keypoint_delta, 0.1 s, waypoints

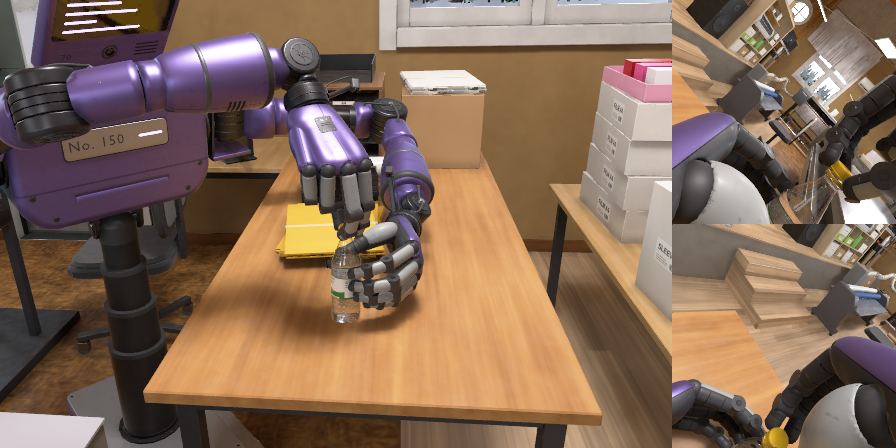R 8 455 1088, 2 100 2, 42 1 -91, 20, tips 26 58 217, 42 105 219, 11 103 218, -17 72 100, -38 72 90. L 12 558 1090, -82 10 -56, -56 -1 83, 51, tips 27 -41 218, 37 -118 220, 7 -118 219, -22 -119 212, -48 -118 191. Camera 1616, -1 39 92, 100 2 0

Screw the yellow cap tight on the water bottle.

R502499503500500501492499489t500497500i500503500m500502500r500500501l501500501 L499500500509501488493500512t499482497i500511497m500505499r500502499l500500500
